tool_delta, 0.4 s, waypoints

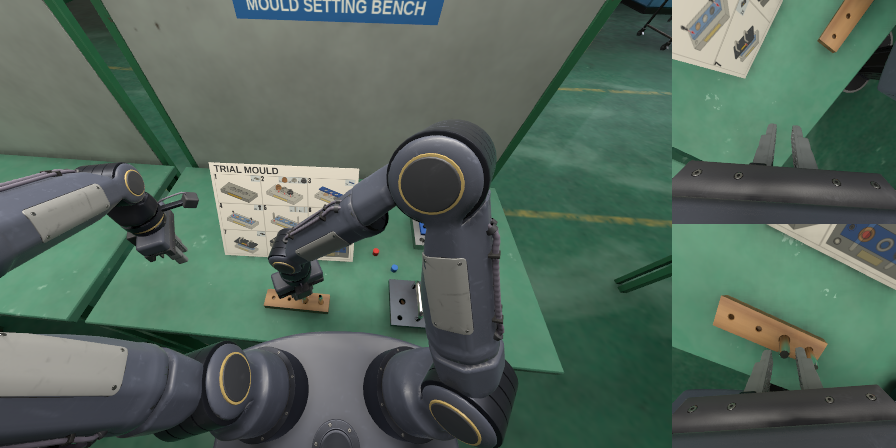R -88 642 234, 0 100 -1, 91 0 41, 28. L -359 510 279, 0 100 0, 38 0 -92, 18. Base. Head 0 54. Camera 731, 0 81 58, 100 0 0

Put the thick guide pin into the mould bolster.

R500500530500501500500 L500500500 B500500500 E499499
